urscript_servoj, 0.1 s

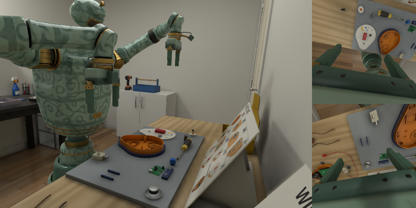R joints 105 58 -89 125 135 -115 105, 400 -239 1021, 0 0 -100, -1 100 0, 110. L joints 146 43 -118 98 161 -113 85, 463 240 1177, 0 0 -100, 0 -100 0, 110. Torso joints 305. Base. Camera 795 -705 1150, -40 90 -19, 91 42 4
servoj([1.8392, 1.0176, -1.5490, 2.1866, 2.3530, -2.0048, 1.8315]) # right
rq_move(0) # right
servoj([2.5441, 0.7450, -2.0594, 1.7089, 2.8019, -1.9776, 1.4784]) # left
rq_move(0) # left
set_torso([0.305])
set_base([0.000, 0.000, 0.0000])

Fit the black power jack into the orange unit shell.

servoj([1.8190, 1.0094, -1.5486, 2.1602, 2.3305, -1.9973, 1.8084]) # right
rq_move(93) # right
servoj([2.5175, 0.7463, -2.0514, 1.7124, 2.7752, -1.9607, 1.4580]) # left
rq_move(93) # left
set_base([0.000, 0.000, -0.0004])
